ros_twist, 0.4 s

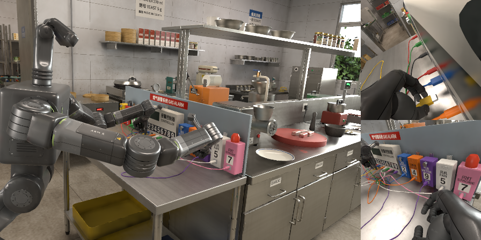R 576 17 134, -48 47 -74, 71 71 0, 14, tips 17 27 106, 17 67 108, 6 43 74, -10 40 66, -22 39 59. L 463 647 54, 16 10 -98, 47 -88 -1, 11, tips 15 -33 124, 24 -59 126, 6 -60 125, -10 -43 56, -22 -42 51. Base. Camera 253 -1065 526, 25 95 -21, 97 -24 6

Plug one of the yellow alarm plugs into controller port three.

right_twist: {linear: {x: 0.000, y: 0.000, z: 0.000}, angular: {x: 0.00, y: 0.00, z: 0.00}}
right_gripper: {position: 0.013}
right_thumb: {thumb_x: 0.000, thumb_y: 0.000, thumb_z: 0.000}
right_index: {index_x: 0.000, index_y: 0.000, index_z: 0.000}
right_middle: {middle_x: 0.000, middle_y: 0.000, middle_z: 0.000}
right_ring: {ring_x: 0.000, ring_y: 0.000, ring_z: 0.000}
right_little: {little_x: 0.000, little_y: 0.000, little_z: 0.000}
left_twist: {linear: {x: 0.054, y: 0.025, z: -0.001}, angular: {x: 0.06, y: 0.00, z: 0.02}}
left_gripper: {position: 0.000}
left_thumb: {thumb_x: 0.000, thumb_y: 0.000, thumb_z: 0.000}
left_index: {index_x: 0.000, index_y: 0.000, index_z: 0.000}
left_middle: {middle_x: 0.000, middle_y: 0.000, middle_z: 0.000}
left_ring: {ring_x: 0.000, ring_y: 0.000, ring_z: 0.000}
left_little: {little_x: 0.000, little_y: 0.000, little_z: 0.000}
cmd_vel: {linear: {x: 0.000, y: 0.000}, angular: {z: 0.000}}
